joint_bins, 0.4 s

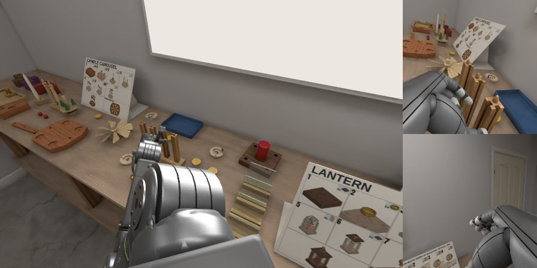R joints 113 59 -57 97 -91 70 -113, 508 -216 675, 37 69 -62, 92 -19 33, 81, tips 13 -10 103, 18 89 104, 3 89 105, -11 90 102, -24 88 86. L joints -27 -2 85 121 9 -54 89, 38 672 155, 55 60 -58, 74 -67 0, 24, tips 13 -14 104, 13 -64 105, 5 -37 63, -8 -34 56, -18 -33 50. Torso joints 870. Base. Head 76 40. Camera 71 82 650, 18 75 -64, 97 -23 0

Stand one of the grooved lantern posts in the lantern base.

128 128 128 128 128 128 128 255 128 128 128 128 128 128 128 128 128 128 128 128 128 128 128 135 135 121 114 115 134 133 76 128 128 128 128 128 128 128 128 128 128 128 128 128 128 128 128 128 128 128 128 128
